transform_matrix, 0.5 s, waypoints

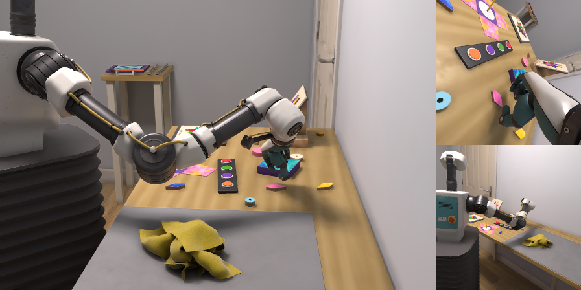R 524 -474 33, 25 -7 -97, 28 96 0, 21, tips 16 22 106, 17 73 108, 6 43 74, -10 40 66, -21 39 59. Base. Camera -326 -1405 568, 54 77 -33, 82 -58 -1
matrix: -0.927 0.279 0.250 0.524 0.269 0.960 -0.073 -0.474 -0.261 -0.001 -0.965 0.033; gripper: 0.021; thumb: 0.016 0.022 0.106; index: 0.017 0.073 0.108; middle: 0.006 0.043 0.074; ring: -0.010 0.040 0.066; little: -0.021 0.039 0.059
base: 0.000 0.000 0.000

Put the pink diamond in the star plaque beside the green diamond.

matrix: -0.929 0.274 0.248 0.523 0.265 0.962 -0.069 -0.472 -0.257 0.002 -0.966 -0.008; gripper: 0.022; thumb: 0.017 0.021 0.106; middle: 0.006 0.044 0.073; little: -0.021 0.039 0.060
